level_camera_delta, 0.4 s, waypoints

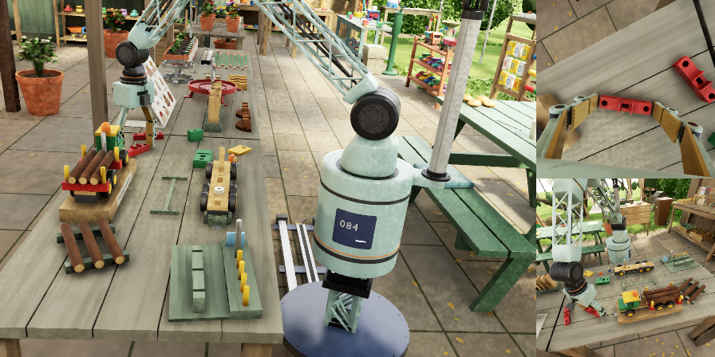R -432 644 1683, 0 100 0, 51 0 86, 132. Base. Camera 667, 3 40 92, 100 -7 0

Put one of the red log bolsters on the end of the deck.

R500500500500501500449 B500500500
